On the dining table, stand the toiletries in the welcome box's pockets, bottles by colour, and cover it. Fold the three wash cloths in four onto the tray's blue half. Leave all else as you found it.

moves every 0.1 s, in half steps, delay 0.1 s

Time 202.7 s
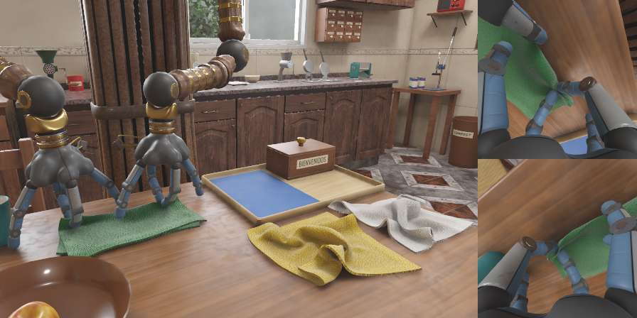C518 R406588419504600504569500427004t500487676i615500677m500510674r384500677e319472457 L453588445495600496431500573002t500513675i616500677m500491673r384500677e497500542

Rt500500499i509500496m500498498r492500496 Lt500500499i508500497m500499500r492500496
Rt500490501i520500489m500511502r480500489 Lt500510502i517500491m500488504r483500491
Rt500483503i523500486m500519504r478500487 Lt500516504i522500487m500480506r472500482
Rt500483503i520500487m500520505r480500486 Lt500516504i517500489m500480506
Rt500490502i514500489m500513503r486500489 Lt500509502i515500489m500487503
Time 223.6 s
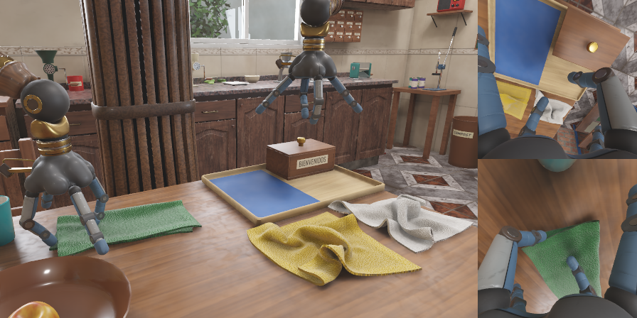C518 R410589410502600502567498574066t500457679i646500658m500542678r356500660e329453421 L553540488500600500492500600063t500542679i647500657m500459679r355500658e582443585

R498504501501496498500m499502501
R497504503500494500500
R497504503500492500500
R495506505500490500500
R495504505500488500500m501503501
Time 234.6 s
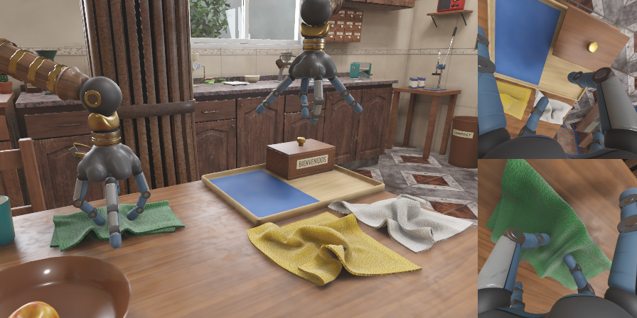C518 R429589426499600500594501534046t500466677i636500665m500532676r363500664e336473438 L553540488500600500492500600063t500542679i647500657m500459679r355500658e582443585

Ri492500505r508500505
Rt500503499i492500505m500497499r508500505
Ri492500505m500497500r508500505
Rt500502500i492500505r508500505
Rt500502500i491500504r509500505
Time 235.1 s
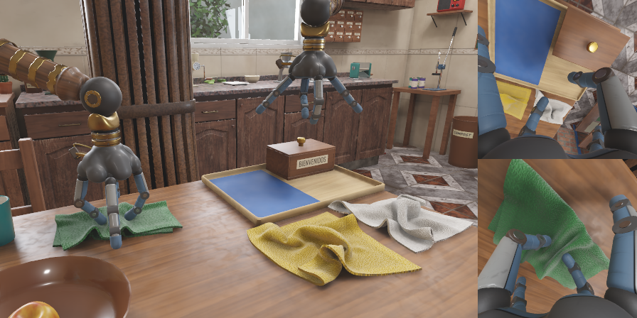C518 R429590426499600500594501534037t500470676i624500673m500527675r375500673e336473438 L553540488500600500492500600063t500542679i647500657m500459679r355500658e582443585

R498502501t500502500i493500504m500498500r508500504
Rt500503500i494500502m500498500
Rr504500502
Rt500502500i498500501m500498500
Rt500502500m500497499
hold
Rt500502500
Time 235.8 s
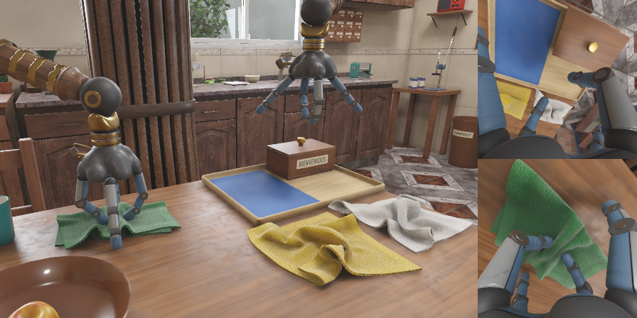C518 R429590426499600500594501534031t500474676i616500677m500524675r384500677e336473438 L553540488500600500492500600063t500542679i647500657m500459679r355500658e582443585

Rm500498500
Rt500502500m500498500
R499502502m500498500
Rt500502500m500497500
hold
Rt500502500
Rm500497499
Rt500502499
Rt500502499m500497499
hold
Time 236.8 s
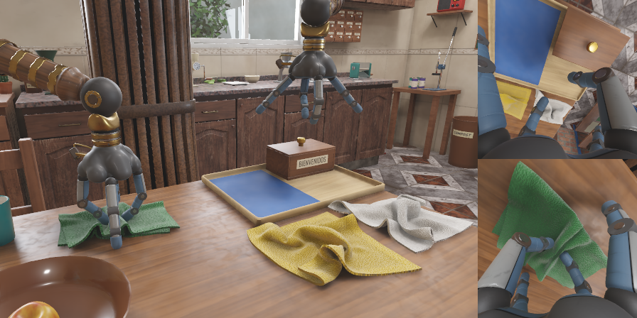C518 R429590426499600500594501534022t500478676i615500677m500520675r384500677e336473438 L553540488500600500492500600063t500542679i647500657m500459679r355500658e582443585

hold
Rt500505498i501500499m500494497r499500499
R498502499t500506498m500492496
Rt500506498m500492496
Rt500505498m500493497r501500500
Ri499500500m500493497
Rt500505498
R499502502
Rm501493497
hold
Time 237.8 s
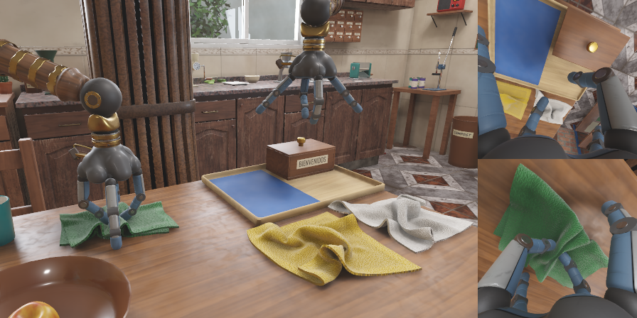C518 R429590426499600500594501534013t500482675i615500677m499515674r385500677e336473438 L553540488500600500492500600063t500542679i647500657m500459679r355500658e582443585

Rt500505498
hold
Rm501493496
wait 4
R498498501 L502498499t500501500m500499500
R498494501 L509498498500502500500
R498488501 L516500496500504500500
R498480501t500505498 L522500496500506500500
R500474500 L527498493500506500500
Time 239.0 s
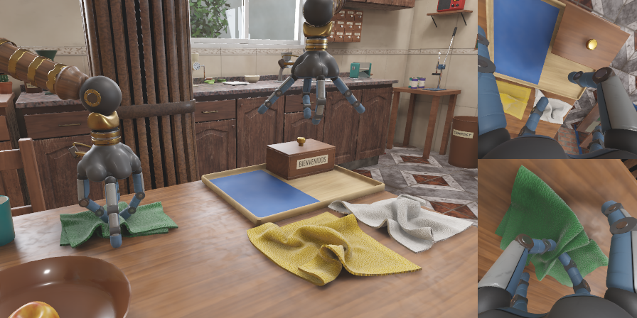C518 R429589426499600500594501534012t500483675i615500677m499515674r385500677e336472438 L555540487500600500493500600065t500543679i647500657m500458679r355500658e582442584

R500470500m501493497 L531498492500506500500
R496470501t500505497m501492496 L534500490500508500500
R498470501 L534500490500508500500
R498470499t500506497 L533498492500508500500
R500470500 L533498492501508498500
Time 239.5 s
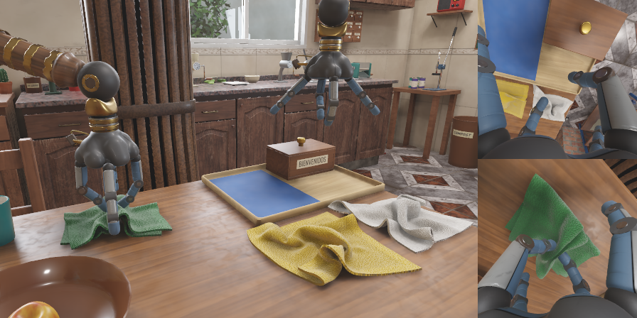C518 R429581426500600500594500534011t500483675i615500677m499514674r385500677e333470436 L564541485499600500500500600065t500543679i647500657m500458679r355500658e585439582

R499470502 L534500490501508498500
R501470502 L534500490498506499500
R505468503501498498500m501492496 L533498492498506499500
R507468506 L533498492500508500500
R509466506500496500500e502498494 L534498490500508500500
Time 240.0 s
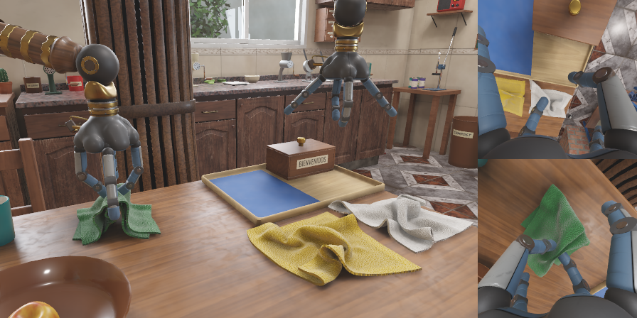C518 R430572426500600500594500534011t500484676i615500677m499514674r385500677e331467435 L574541482500600500507500600065t500543679i647500657m500458679r355500658e587435580

R511466505500494500500 L533500492500506500500
R515466506500494500500 L533500492501506498500
R516466509500494500500 L534498490499508498500
R520466511500494500500m501492496 L534498490498508499500
R524466513500494500500 L533498492500508500500
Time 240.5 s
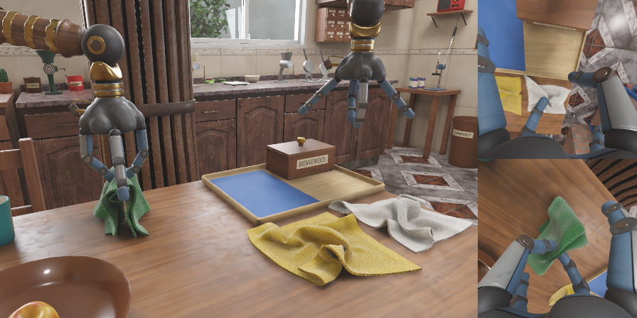C518 R434563428500600500592500539011t500483676i615500677m499514674r385500677e332466432 L584541479500600500515500599065t500543679i647500657m500458679r355500658e589433576

R531468517500494500500 L533500492500508500500
R536470520501492498500t500507497 L534500490500508500500
R536470520500492500500 L534498490501506498500
R536470520500492500500m502491496 L531498492499506498500
R532474519500494500500m502491495e533512494 L527498493498506499500
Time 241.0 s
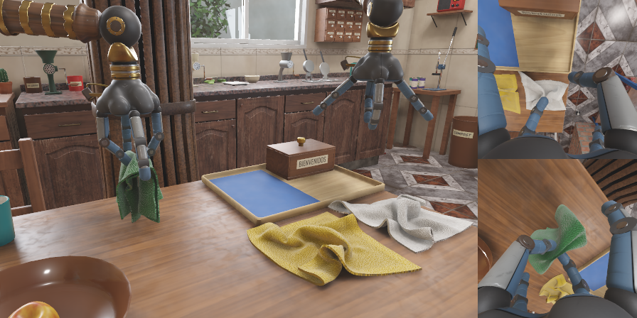C518 R443554432500600500590500545011t500484676i615500677m498514674r385500677e339467428 L594541476499600501522499598065t500543679i647500657m500458679r355500658e591431572

R526478517500496500500t500507496e527512499 L522498494500506500500
R518484511501496498500t500508496m502490495 L516498496
R511490507 L509498498501502498500
L502498499
R499498502
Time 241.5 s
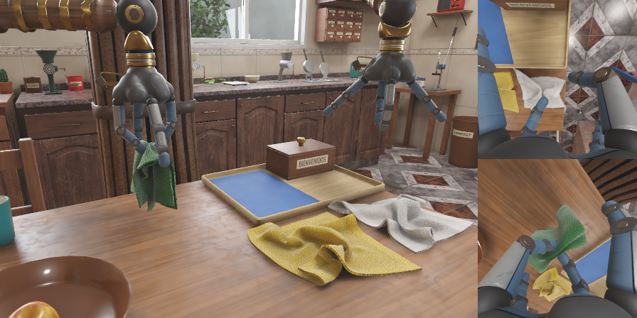C518 R450549436501600500588499548010t500484677i615500677m498513675r385500677e345469427 L600542475500600501526499596065t500543679i647500657m500458679r355500658e592430570

Rm502490494
hold
hold
hold
L498496501
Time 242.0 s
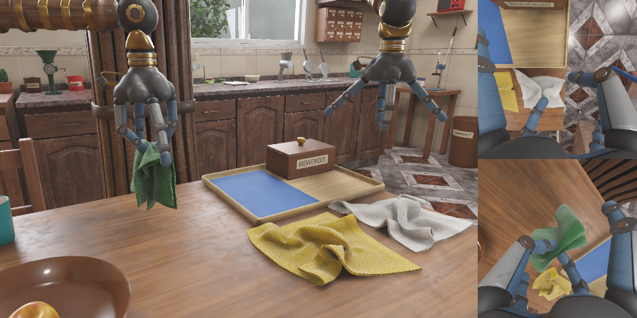C518 R450549436501600500588499548010t500484677i615500677m498513675r385500677e346469427 L600542474500600501527499596065t500543679i647500657m500458679r355500658e592430570

R496500499 L496496501
hold
hold
hold
hold
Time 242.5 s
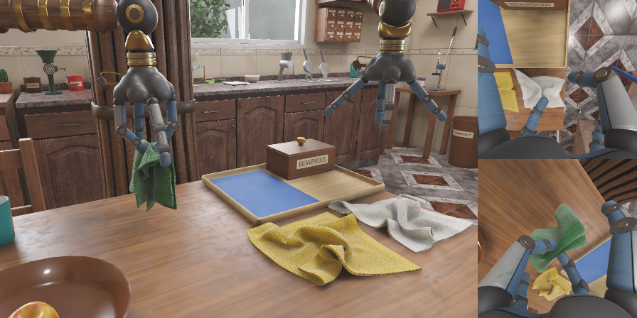C518 R450549436501600500588499548010t500484677i615500677m498513675r385500677e345469427 L600541474500600501527499596065t500543679i647500657m500458679r355500658e592430570

hold
hold
hold
hold
hold
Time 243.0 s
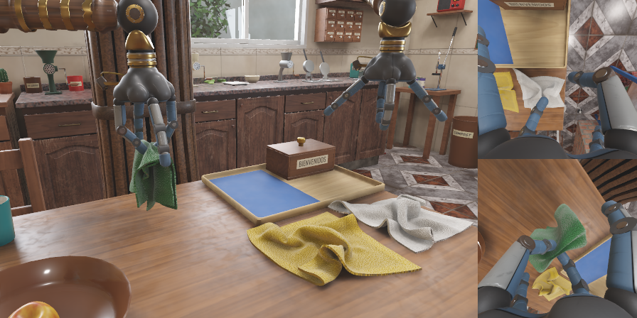C518 R450549436501600500588499548010t500484677i615500677m498513675r385500677e345469427 L600541474500600501527499596065t500543679i647500657m500458679r355500658e592430570

hold
R503500503
R512504507
R522508512498498501500
R531510517
R540512519
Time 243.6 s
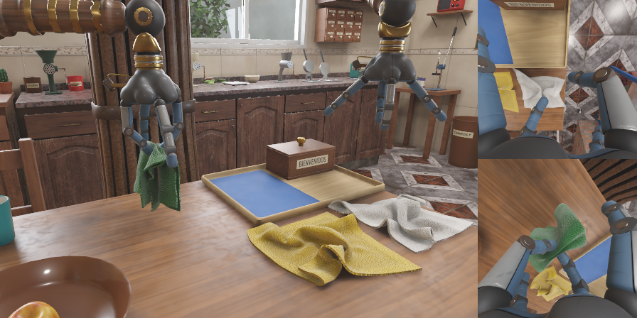C518 R454550437500600500587500549010t500484677i615500677m498513675r385500677e349470427 L600541474500600501527499596065t500543679i647500657m500458679r355500658e592430570

R546514523
R548514523
R548514523
R546512523
R545510525
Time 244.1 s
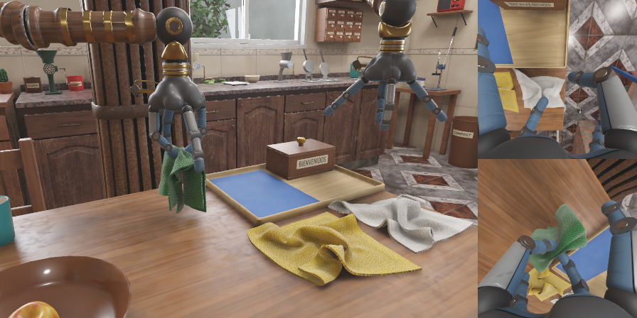C518 R468555443500600500587500549010t500484677i615500677m498513675r385500677e363476429 L600541474500600501527499596065t500543679i647500657m500458679r355500658e592430570

R542508522
R538506521
R536504520
R536504520
R538504521
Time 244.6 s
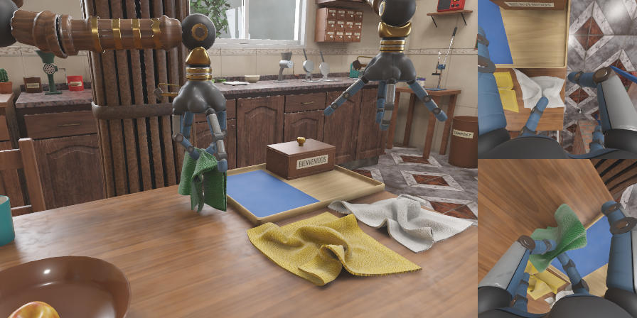C518 R479557449500600500587501549010t500484677i615500677m498513675r385500677e375481432 L600541474500600501527499596065t500543679i647500657m500458679r355500658e592430570

R537506522
R536508522
R534510519
R532512519
R530514518
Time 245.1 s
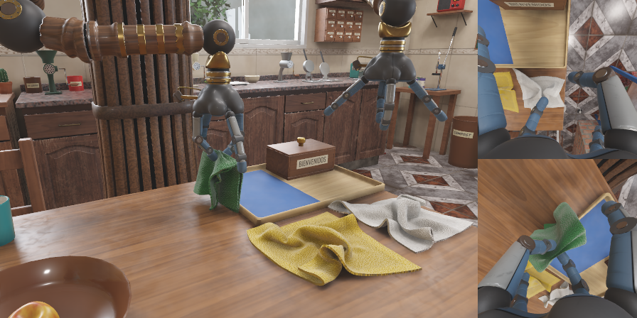C518 R490560454499600500587501549010t500484677i615500677m498513675r385500677e387483436 L600541474500600501527499596065t500543679i647500657m500458679r355500658e592430570

R528516518
R527518515
R526520517
R526520517
R527520515
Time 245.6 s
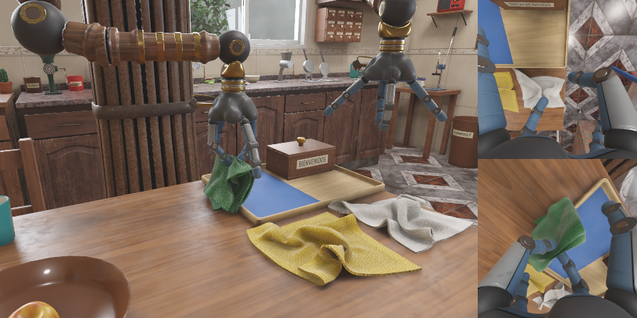C518 R499565459499600500587501549010t500484677i615500677m498513675r385500677e396485439 L600541474500600501527499596065t500543679i647500657m500458679r355500658e592430570

R527520515
R524518517
R523518516
R523518514
R523518514
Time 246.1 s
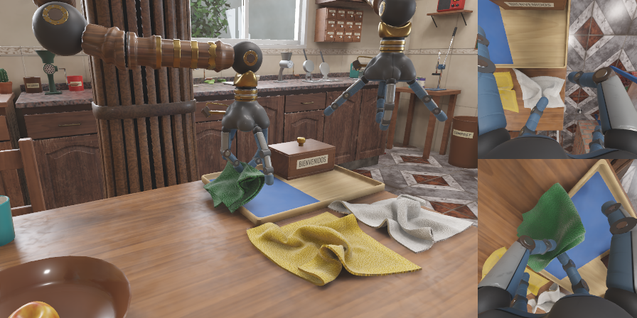C518 R507571463499600500587501549010t500484677i615500677m498513675r385500677e405485442 L600541474500600501527499596065t500543679i647500657m500458679r355500658e592430570

R523518516
R523518516
R523516516
R523516514
R523514514
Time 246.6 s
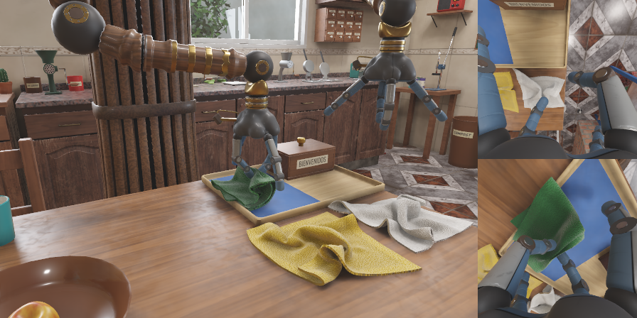C518 R514577467499600500587501549010t500484677i615500677m498513675r385500677e413484445 L600541474500600501527499596065t500543679i647500657m500458679r355500658e592430570

R523512514
R523512514
R521512514
R521510514
R521510516
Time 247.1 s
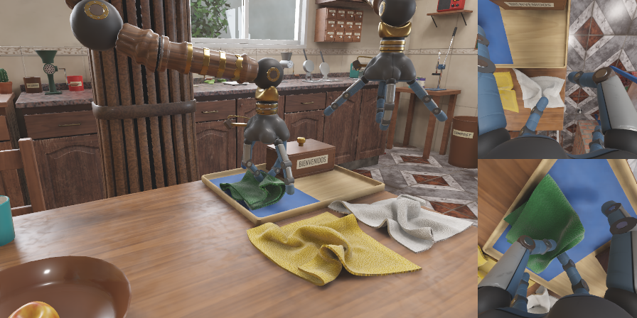C518 R522581471500600500587501549010t500484677i615500677m498513675r385500677e424482448 L600541474500600501527499596065t500543679i647500657m500458679r355500658e592430570

R519508513
R516506510
R511504507
R505504505
hold
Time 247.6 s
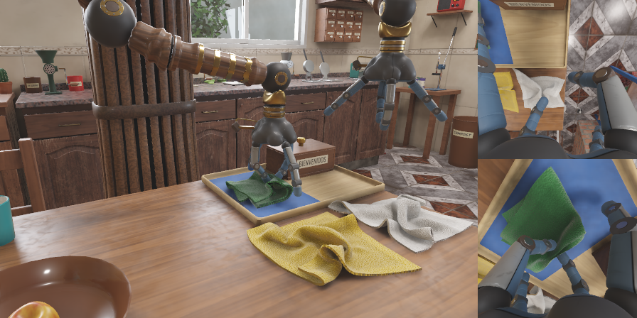C518 R526583474500600499587500549010t500484677i615500677m498513675r385500677e429480450 L600541474500600501527499596065t500543679i647500657m500458679r355500658e592430570

R498498501
hold
hold
R501502502
R505504503
R507502504
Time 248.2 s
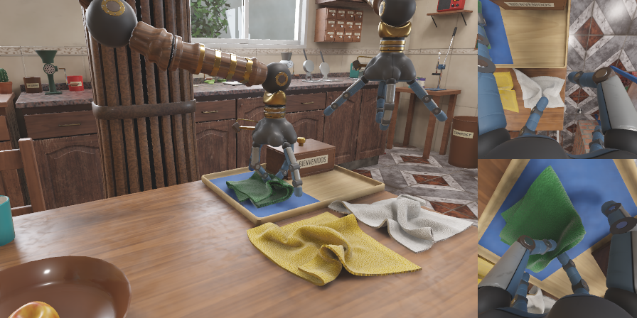C518 R526584474500600500587500549010t500484677i615500677m498513675r385500677e430480451 L600541474500600501527499596065t500543679i647500657m500458679r355500658e592430570

R507502506
R507504506
R505504503t500508496i501500500r499500500
R505500503t500505497i508500497m502494497r491500496
R503498505500500500500t500498500i521500488m502503501r483500491
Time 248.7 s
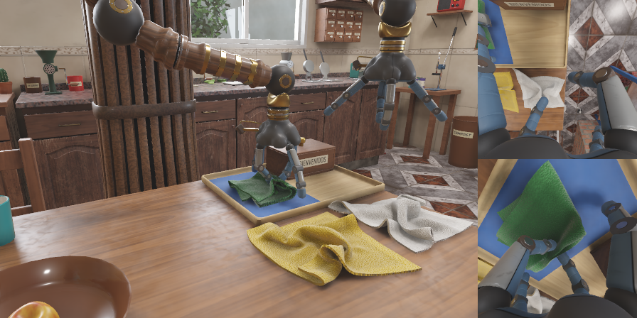C518 R529585475500600500587500549010t500484677i615500677m498513675r385500677e433479452 L600541474500600501527499596065t500543679i647500657m500458679r355500658e592430570

R503498503t500491502i522500487m502511503r479500488
R503498503t500493502i521500486m502509503r484500489
R503498505t500489502i514500489m502513503r485500489
R501498504m501506501r489500491
R501498502t500488501i504500497m500508500r493500494
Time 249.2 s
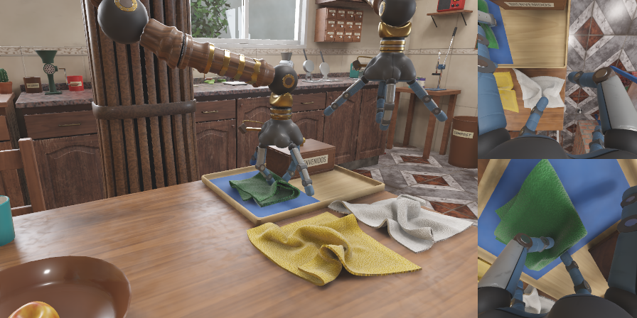C518 R531585476499600500587501549028t500476678i642500661m500524679r362500663e435478453 L600541474500600501527499596065t500543679i647500657m500458679r355500658e592430570

R503498503t500493501m500502500r497500497
R503496503t500490500m500506500
R503496505t500493500m500504500
R503498505t500491500m500506500
R501498504
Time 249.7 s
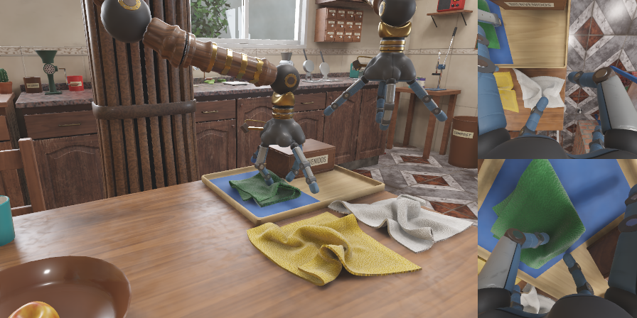C518 R532585477500600500587501549052t500461679i646500657m500533679r354500657e437477454 L600541474500600501527499596065t500543679i647500657m500458679r355500658e592430570

R499494502t500494500m500505500
R499490502t500497500
R500484500t500501500
R500480500t500505500e507492489
R500474500t500505500e507490488
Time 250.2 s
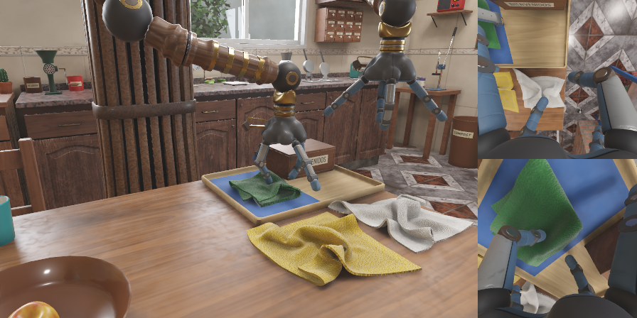C518 R533583477500600500587500549063t500456679i646500657m500538679r354500657e437477453 L600541474500600501527499596065t500543679i647500657m500458679r355500658e592430570

R500470500
R499468496
R496468491t500498500m500503500
R494464484500508500500
R486462474500518500500m500503500
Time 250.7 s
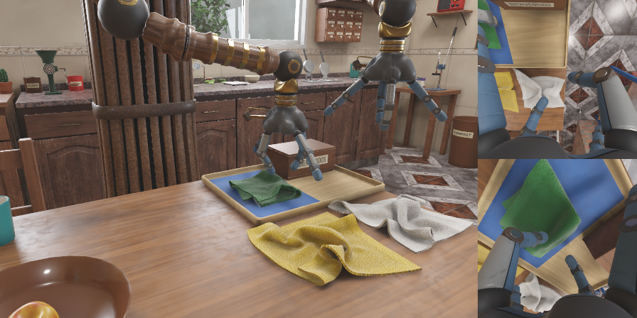C518 R534575476500600500587500549059t500460679i646500657m500539679r354500657e436476450 L600541474500600501527499596065t500543679i647500657m500458679r355500658e592430570

R481464462500524500500
R477470455500528500500
R474472450500530500500
R474472450499530502500
R474472452499530502500e478500482
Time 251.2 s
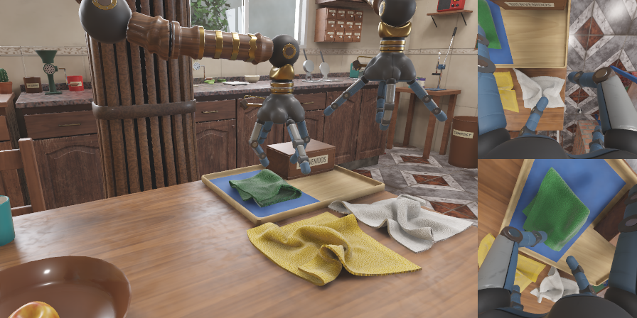C518 R529566465500600500596500527064t500458679i646500657m500542679r354500657e427479445 L600541474500600501527499596065t500543679i647500657m500458679r355500658e592430570

R474472452500530500500
R474472450500530500500
R474474452500528500500
R474474450499528502500
R475478448499530502500t500499500m500501500
